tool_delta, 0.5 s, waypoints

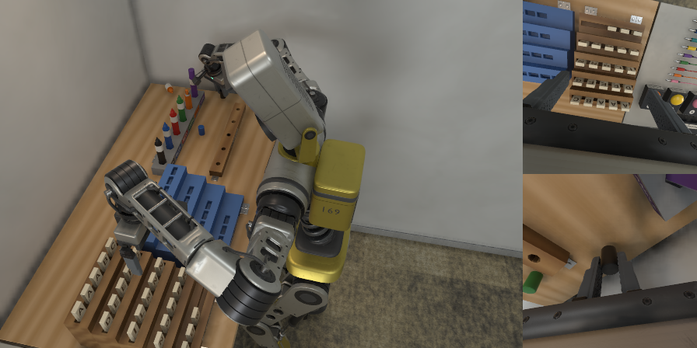R -157 1111 1451, 17 97 19, -75 0 66, 23. L -238 798 513, 0 100 0, -26 0 -97, 110. Base. Camera 1159, 0 74 67, 100 0 0

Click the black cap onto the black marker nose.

R640456383500500500477 L500500500 B500500500
